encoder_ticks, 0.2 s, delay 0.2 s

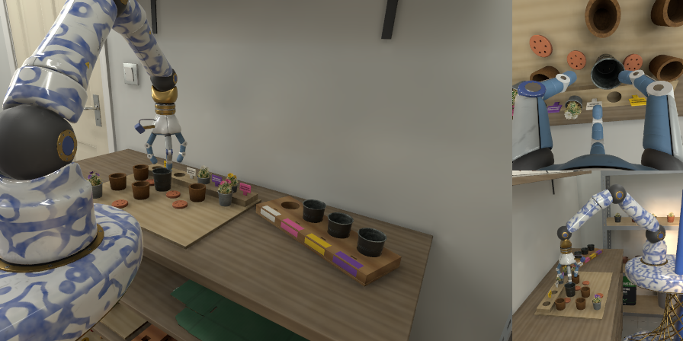R joints -29 39 -5 89 3 52 -29, 526 221 107, 0 -1 -100, 62 79 -1, 71, tips 0 -44 147, 38 21 147, -37 21 147. Torso joints 594. Base. Camera -167 -523 435, 81 49 -33, 53 -84 5
1720,2496,1995,3065,2081,2636,1723,71,0,-44,147,38,21,147,-37,21,147,594,0,0,2048

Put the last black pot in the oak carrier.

1703,2514,2002,3050,2083,2631,1741,71,0,-44,147,38,21,147,-38,22,147,594,0,0,2048
